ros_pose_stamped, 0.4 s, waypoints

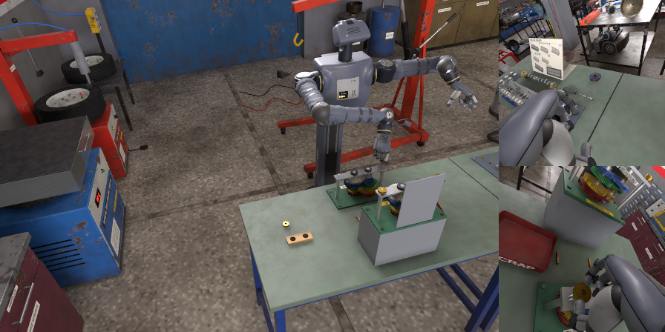R 531 32 180, 0 0 -100, 90 -43 0, 13, tips 17 27 106, 17 66 107, 7 45 63, -10 42 56, -22 42 51. L 464 420 356, 28 -20 -94, -57 -82 1, 30, tips 16 -16 107, 16 -78 108, 6 -43 74, -10 -40 66, -22 -39 59. Base. Camera 1788 -723 1230, -80 7 -60, 15 98 -9
right_pose: {position: {x: 0.5314, y: 0.0325, z: 0.1799}, orientation: {x: 0.845, y: 0.535, z: 0.000, w: 0.002}}
right_gripper: {position: 0.0130}
right_thumb: {thumb_x: 0.0174, thumb_y: 0.0274, thumb_z: 0.1060}
right_index: {index_x: 0.0174, index_y: 0.0664, index_z: 0.1071}
right_middle: {middle_x: 0.0066, middle_y: 0.0446, middle_z: 0.0629}
right_ring: {ring_x: -0.0100, ring_y: 0.0420, ring_z: 0.0560}
right_little: {little_x: -0.0220, little_y: 0.0418, little_z: 0.0506}
left_pose: {position: {x: 0.4640, y: 0.4196, z: 0.3561}, orientation: {x: 0.940, y: -0.294, z: 0.165, w: 0.055}}
left_gripper: {position: 0.0300}
left_thumb: {thumb_x: 0.0160, thumb_y: -0.0157, thumb_z: 0.1070}
left_index: {index_x: 0.0161, index_y: -0.0781, index_z: 0.1076}
left_middle: {middle_x: 0.0065, middle_y: -0.0434, middle_z: 0.0737}
left_ring: {ring_x: -0.0098, ring_y: -0.0402, ring_z: 0.0662}
left_little: {little_x: -0.0217, little_y: -0.0388, little_z: 0.0592}
base: {forward: 0.0000, left: 0.0000, turn_left: 0.000}

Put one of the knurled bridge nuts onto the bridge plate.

right_pose: {position: {x: 0.5299, y: 0.0320, z: 0.1698}, orientation: {x: 0.845, y: 0.535, z: 0.001, w: 0.002}}
right_gripper: {position: 0.0000}
right_thumb: {thumb_x: 0.0178, thumb_y: 0.0337, thumb_z: 0.1035}
right_index: {index_x: 0.0185, index_y: 0.0596, index_z: 0.1045}
right_middle: {middle_x: 0.0066, middle_y: 0.0446, middle_z: 0.0628}
right_ring: {ring_x: -0.0102, ring_y: 0.0422, ring_z: 0.0559}
right_little: {little_x: -0.0216, little_y: 0.0418, little_z: 0.0505}
left_pose: {position: {x: 0.4640, y: 0.4193, z: 0.3562}, orientation: {x: 0.940, y: -0.294, z: 0.165, w: 0.055}}
left_gripper: {position: 0.0302}
left_thumb: {thumb_x: 0.0159, thumb_y: -0.0153, thumb_z: 0.1068}
left_index: {index_x: 0.0163, index_y: -0.0788, index_z: 0.1076}
left_middle: {middle_x: 0.0065, middle_y: -0.0434, middle_z: 0.0738}
left_ring: {ring_x: -0.0098, ring_y: -0.0402, ring_z: 0.0663}
left_little: {little_x: -0.0216, little_y: -0.0388, little_z: 0.0593}
